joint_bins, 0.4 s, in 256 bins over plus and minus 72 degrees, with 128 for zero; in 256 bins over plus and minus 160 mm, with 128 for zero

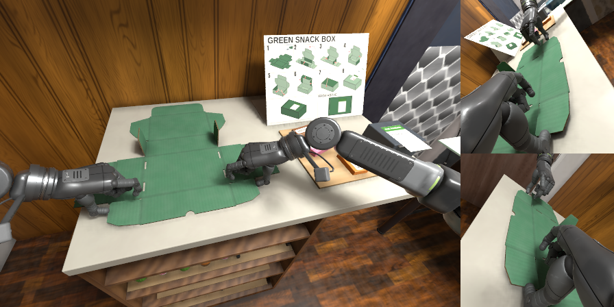R joints 71 61 -63 108 112 -51 -44, 474 -154 23, 7 29 -95, 23 93 30, 41, tips 15 7 114, 15 82 113, 6 43 74, -10 40 66, -22 39 60. L joints 57 54 -43 109 101 -61 -38, 474 140 24, 8 -29 -95, -23 93 -30, 41, tips 14 -6 114, 15 -82 113, 6 -44 74, -10 -40 66, -21 -39 60. Torso joints 179. Base. Head -14 34. Camera 164 -22 444, 69 -20 -69, -24 -97 4

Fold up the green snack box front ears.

139 125 126 131 125 128 143 86 128 130 127 128 128 128 128 128 128 128 128 128 128 128 128 139 124 125 131 124 128 144 84 129 124 127 128 128 128 128 128 128 128 128 128 128 128 128 127 128 128 128 128 128
